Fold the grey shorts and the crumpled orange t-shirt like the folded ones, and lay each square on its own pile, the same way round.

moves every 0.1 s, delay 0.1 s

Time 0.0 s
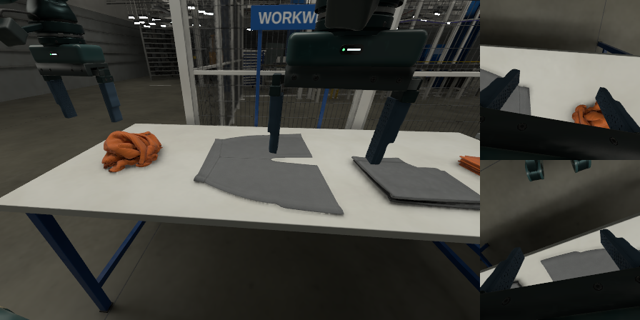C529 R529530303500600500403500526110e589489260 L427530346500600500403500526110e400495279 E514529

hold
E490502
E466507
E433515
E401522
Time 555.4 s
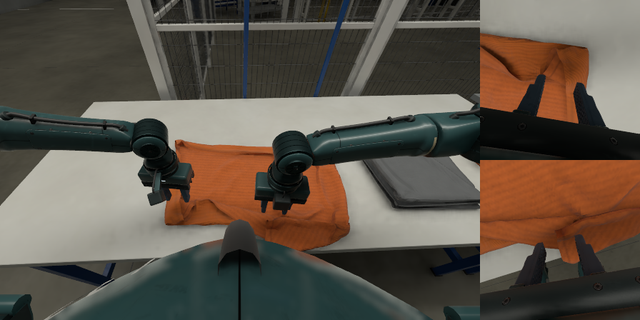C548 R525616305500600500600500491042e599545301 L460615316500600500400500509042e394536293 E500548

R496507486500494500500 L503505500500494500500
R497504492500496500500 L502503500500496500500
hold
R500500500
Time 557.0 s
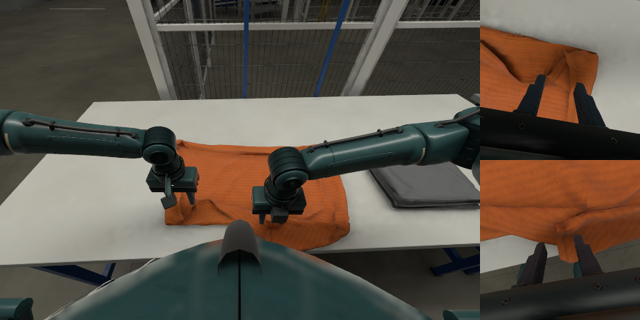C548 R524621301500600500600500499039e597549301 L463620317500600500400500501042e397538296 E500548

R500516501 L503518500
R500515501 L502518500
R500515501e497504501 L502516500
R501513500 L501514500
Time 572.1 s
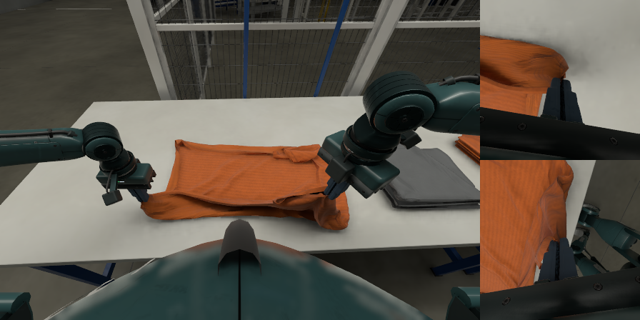C548 R552589301500600500546500411002e623531277 L435618318500600500400500501003e379536276 E500548

hold
hold
hold
hold
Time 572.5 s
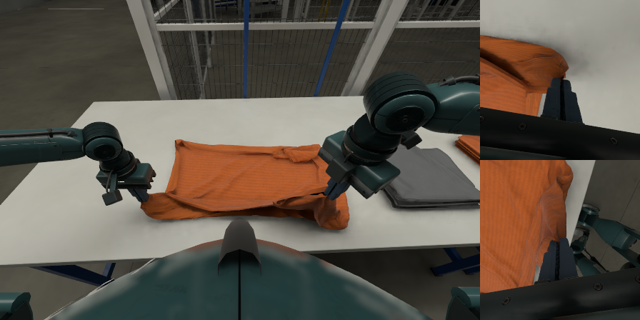C548 R552589301500600500546500411002e623531277 L435618318500600500400500501003e379536276 E500548

hold
hold
hold
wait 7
R501492500499500500500 L500497499
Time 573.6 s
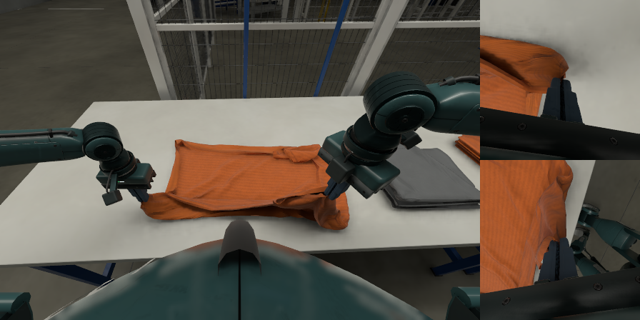C548 R552589301500600500546500411002e623531277 L435618318500600500400500501003e379536276 E500548

R503485499497500500500 L500493498
R504483498496500500500 L500492497
R504484498496500500500 L500493497
R503484498495500500500 L500493497
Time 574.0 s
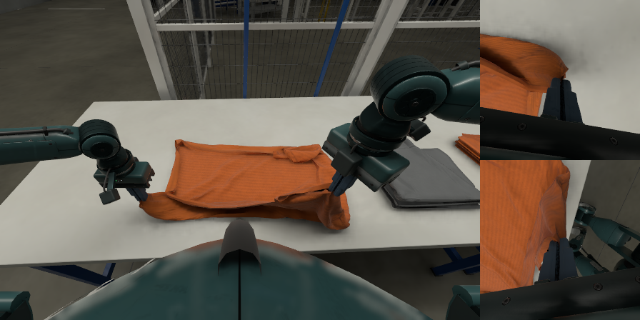C548 R553584300500600497546497411002e624530277 L435616317500600500400500501003e378536275 E500548

R504485498494500500500 L500493497
R504488497494500500500 L500494497
R503492496494500500500 L500495496
R502496495494500500500 L500497496
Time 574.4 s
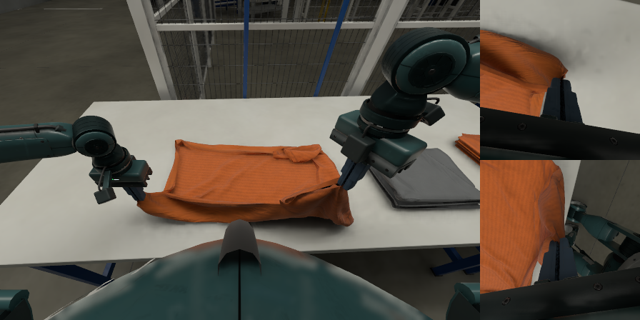C548 R555577299499599488546490412002e624528276 L435613316500600500400500501003e378535273 E500548

R501500494494500500500 L500499496
R501504492494500499500 L500500496
R501508491495500499500 L500501496
R501510490496500500500 L500502496
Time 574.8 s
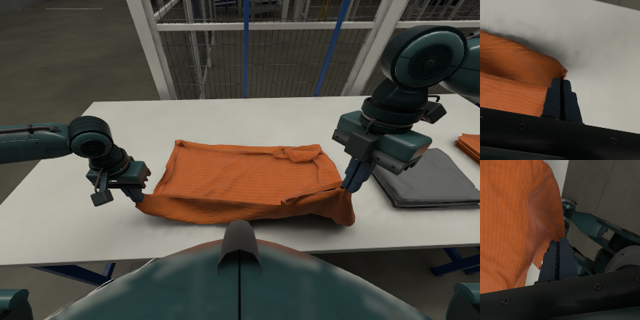C548 R556577297500598479546482413002e624528277 L435612314500600500400500501003e377535272 E500548

R501511490497500500500 L500503496
R501513490497500500500 L500503497
R500512491497500500500e502502498 L500503498
R500507495
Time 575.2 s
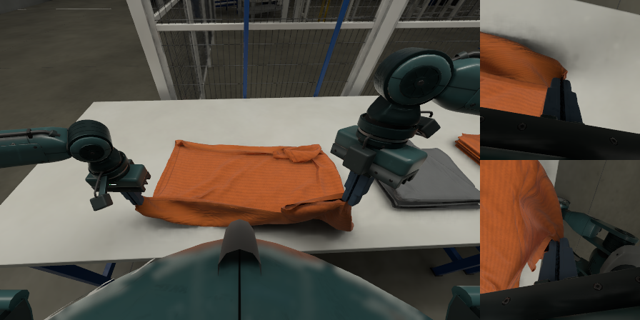C548 R556582292500597474546477414002e624531276 L435613312500600500400500501003e377536271 E500548

L500500499
R500500500
L500500500
hold
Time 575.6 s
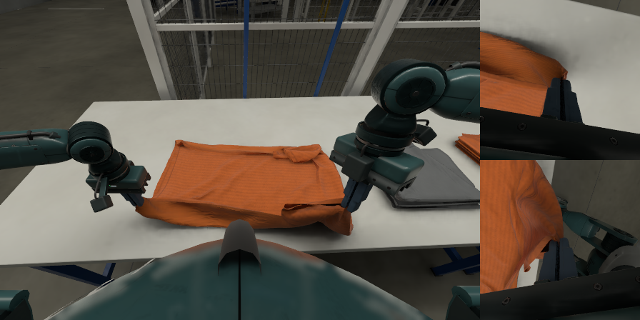C548 R556584291500596473546476415002e625531276 L435613312500600500400500501003e377536271 E500548

hold
hold
hold
hold
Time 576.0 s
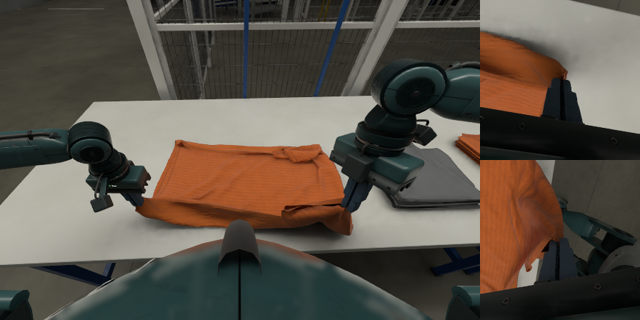C548 R556584291500596473546476415002e625531276 L435614312500600500400500501003e377536271 E500548

R500499506501500500500 L500501502
R500499511502501500500 L499501505
R499499513503501500500 L499502506
R499498514503500500500 L500502505
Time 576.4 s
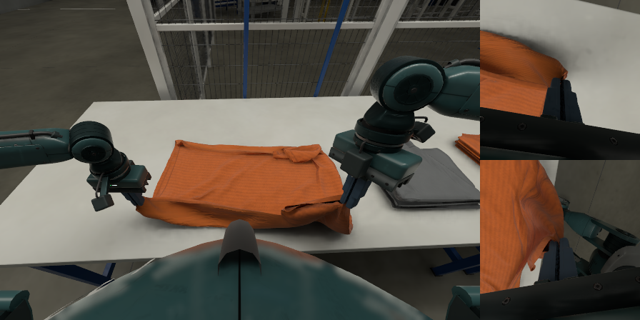C548 R556583293500597474545477414002e624531276 L435614313500600500400500501003e377536272 E500548

R499498515503501500500 L500502505
R499499515504501500500 L499502506
R499500516504501500500 L499502507
R500500516504501499500 L499502506
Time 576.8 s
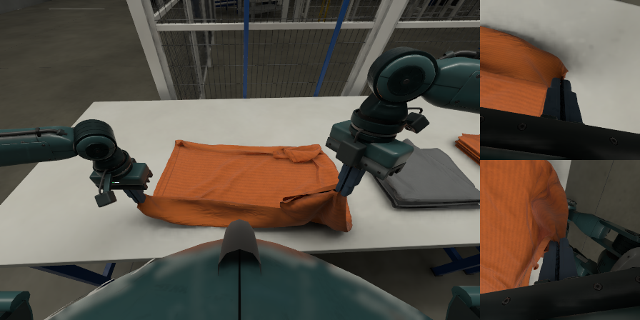C548 R556583299499598478544481413002e623530278 L435615315500600500400500501003e378536273 E500548

R500500517504501499500 L499503506e502496504
R499500518504501500500 L500503507
R499502518504501500500 L500503507
R499503519504501500500 L500503507
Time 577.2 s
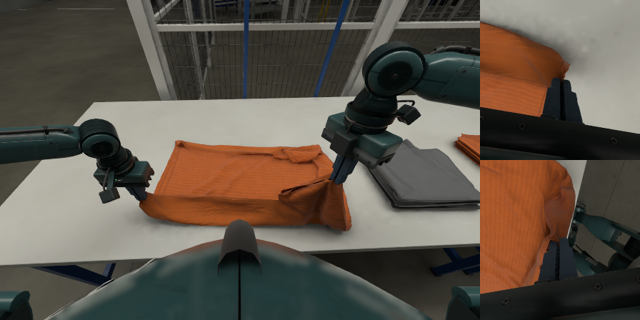C548 R555583306500599484543486411002e621530280 L434616318500600500400500501003e379536275 E500548

R499504520504502500500 L499504507
R499507520504502500500 L499504508
R499510521504501500500 L500504508
R499511521504501500500 L500505507
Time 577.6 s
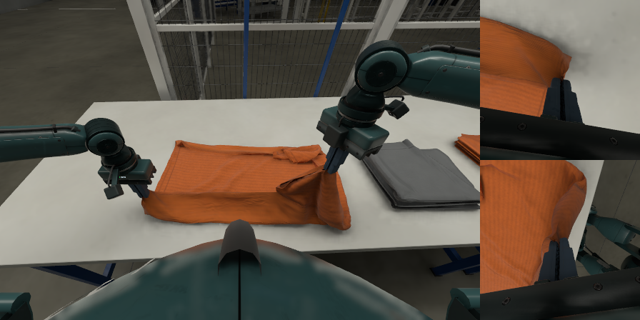C548 R555585315500599490541491409002e620531283 L434618321500600500400500501003e380536277 E500548

R500512521504502500500e496502505 L500505507
R500513520505502500500e495501505 L500505507
R499513519505501500500 L500505506
R499512519504501500500 L499504506
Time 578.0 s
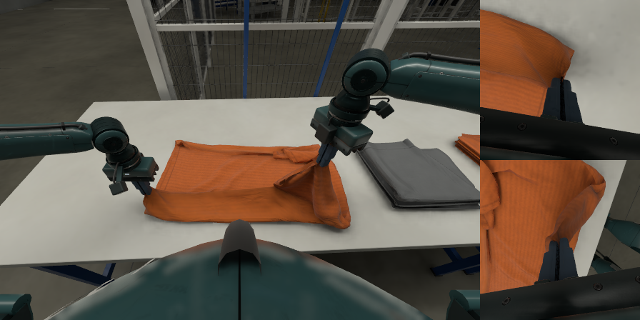C548 R555591325500600497539497408002e617532285 L434620325500600500400500501003e382537280 E500548

R499513517502501500500 L499504506
R499513515501501500500 L500504505
R500513515500501500500 L500504505
R500513514500501500500 L500504505
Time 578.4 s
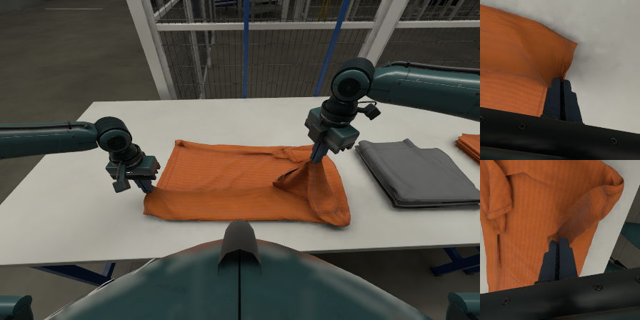C548 R555596333500600500538500407002e615534288 L434622327500600500400500501003e383538281 E500548

R499513513 L500504504
R499513512501501500500 L500504504
R500513511 L500504503
R500512511500501500500 L500503503
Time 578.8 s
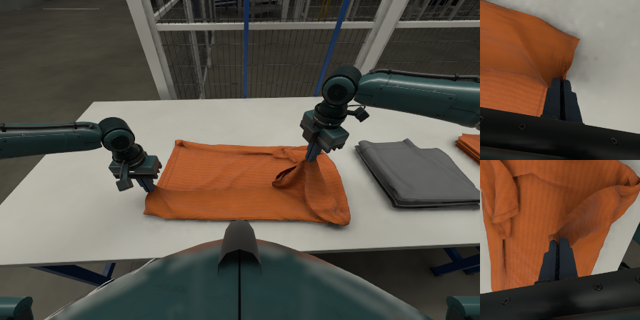C548 R554602339500600500537500407002e612537291 L434623329500600500400500501003e384538283 E500548

R499512510 L499503503
R499512509500501500500 L499503503
R500511508 L500503503
R500511507 L500502503
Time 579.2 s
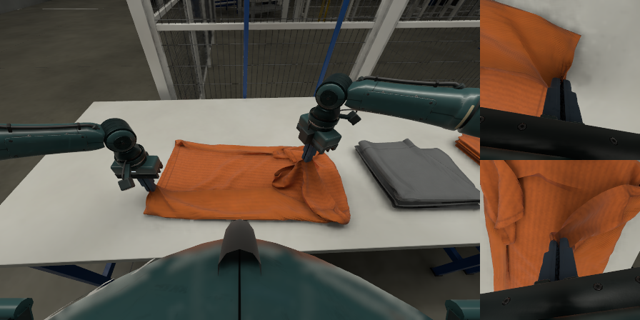C548 R554607343500600500536500407002e609540294 L434625330500600500400500501003e385539283 E500548

R500511507 L500502502
R499510507e496501503 L500502501
R499506504500501500500 L500502501e501497502
hold
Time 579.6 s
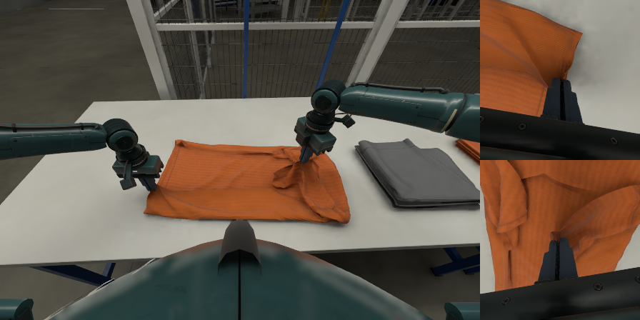C548 R554612346500600500536500407002e607541295 L434626332500600500400500501003e385540284 E500548

hold
hold
hold
hold
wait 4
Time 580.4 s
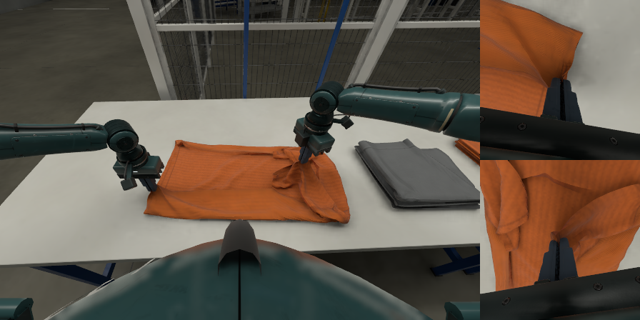C548 R554613346500600500535500406002e607541296 L434626332500600500400500501003e386539285 E500548

R501503503 L500501501
R501506506 L500502501
R501509507 L500503501
R501509508 L500503502
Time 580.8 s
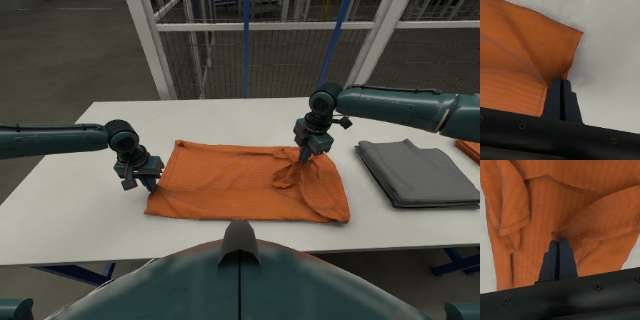C548 R554615348500600500535500406002e606542296 L434627332500600500400500501003e386539285 E500548

R501510508 L500503502
R501511509 L500504502
R502513509 L500504502
R502514509 L500504502
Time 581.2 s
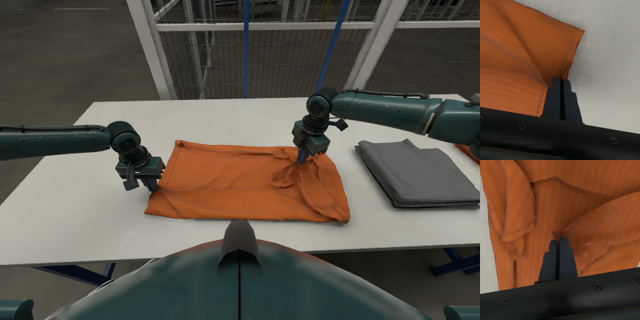C548 R555619351500600500535500406002e604544298 L434628333500600500400500501003e386540286 E500548

R502514509 L500504502
R502514508 L499504502
R502513508 L499504502
R502512507 L500504502
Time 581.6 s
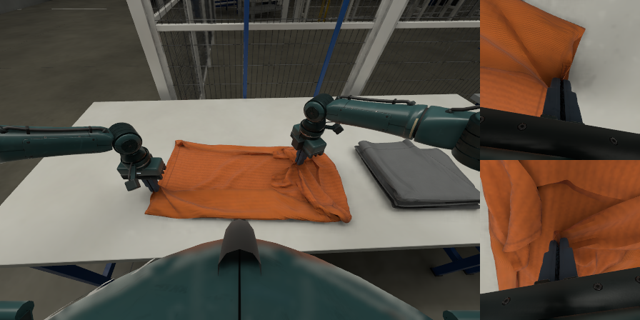C548 R556626356500600500535500406002e601548299 L434630334500600500400500501003e387541286 E500548

R501512506 L500504502
R501511505 L500504501
R502510504 L499503501
R502508503 L499502501
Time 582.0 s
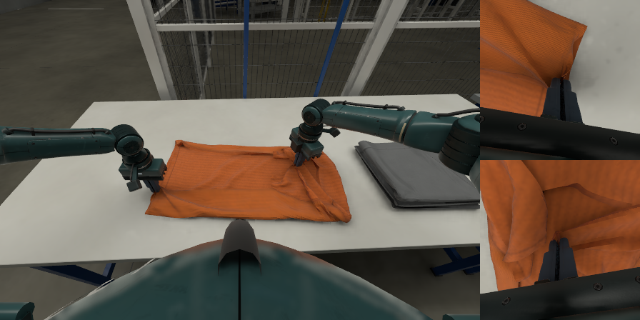C548 R557631358500600500535500406002e598551300 L434632334500600500400500501003e388542287 E500548

R501505502 L500501501
hold
hold
hold
R500500501500500500510 L500501500500500500510
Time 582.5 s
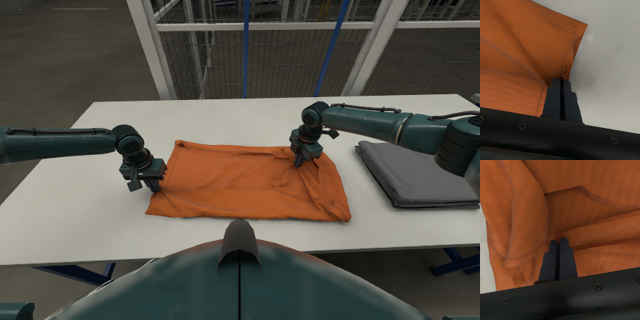C548 R557633359500600500535500406002e597552301 L434632335500600500400500501003e388542287 E500548

R500500501500500500506 L499501500500500500506
L499500500
hold
hold
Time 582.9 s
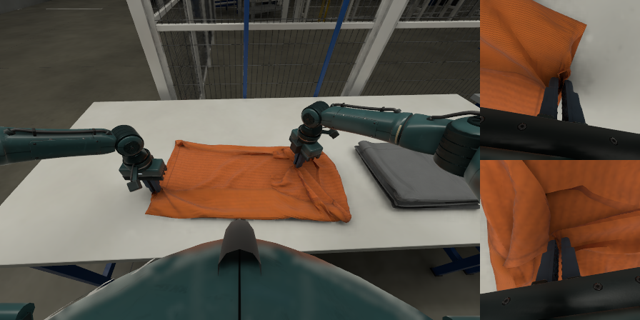C548 R557633359500600500535500406006e597552301 L434633335500600500400500501008e388542287 E500548

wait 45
R499499500500500500507 L500500500500500500508
L499500500
R499499501500500500514 L498500500500500500516
R500498502 L497500501
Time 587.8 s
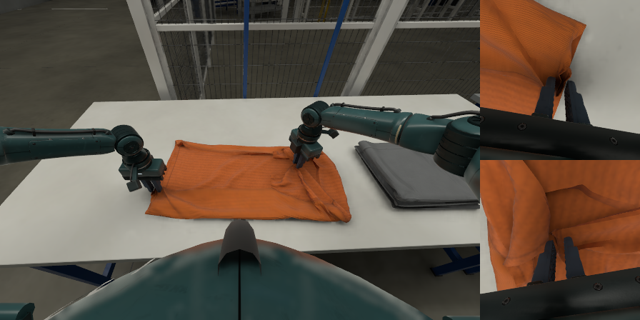C548 R557633359500600500535500406013e597552301 L433632335500600500400500501016e388542287 E500548

R500496502500500500507 L495499501500500500506
R500493502 L490499501
R499488502500500500504 L486499502500500500503
R499482502500499500500 L483498502
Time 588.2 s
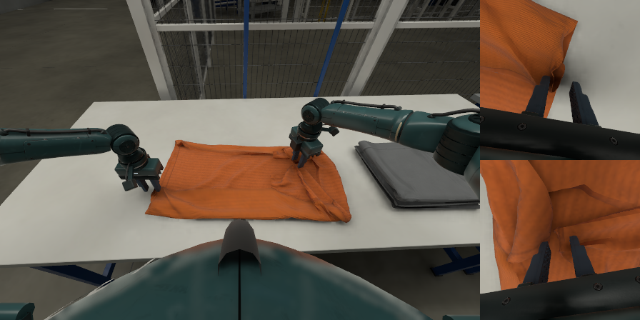C548 R557630360500600500535500406032e597552301 L430632335500600500400500501033e387542286 E500548

R500478502500497500500 L486493504
R501478500500495500500e504487500 L494485508
R501480498500493500505e506487498 L499479510500500500505e501489503
R502483497500492500500e507490496 L500476512
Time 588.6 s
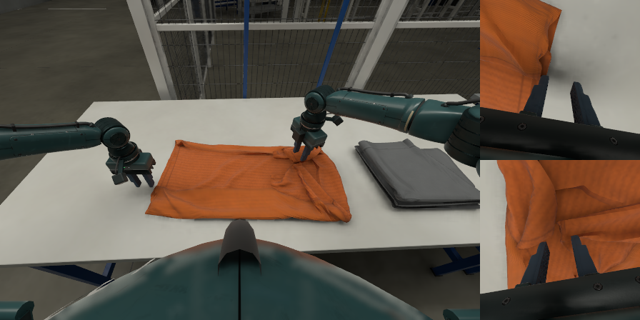C548 R557622360500600500539500408032e598547301 L426629337500600500400500501033e385541284 E500548

R502485497500492500500 L501478513500505500500
R502487497500491500500 L502482514500511500500
R502489496500490500500 L503485514500515500500
R503490496500490500500 L505486514500516500500
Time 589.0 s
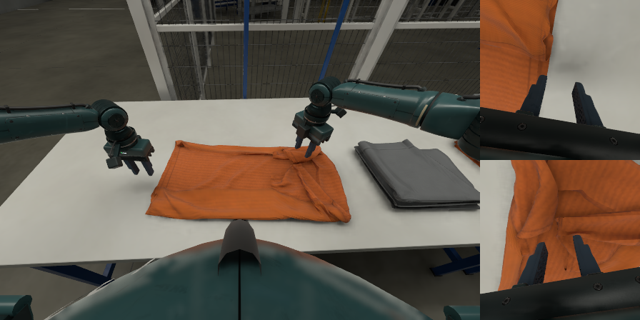C548 R558615359500600500552500415037e601544300 L426619344500600500401500512038e386537285 E500548

R502491496500490500503 L506487514500516500503
R502492497500491500500 L507489514500515500500
R502493496500492500500 L508491514500513500500
R502494496500492500500 L508492513500512500500
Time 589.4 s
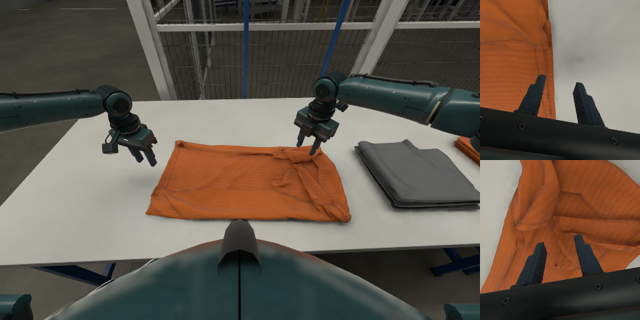C548 R558611357500600500563500422040e603542298 L429614349500600500406500533041e390536289 E500548

R501495496500492500500 L508493513500512500500
R501496496500493500500 L508494513500511500500
R502497497500494500500 L507495512500510500500
R502498497500494500500 L508496512500510500500
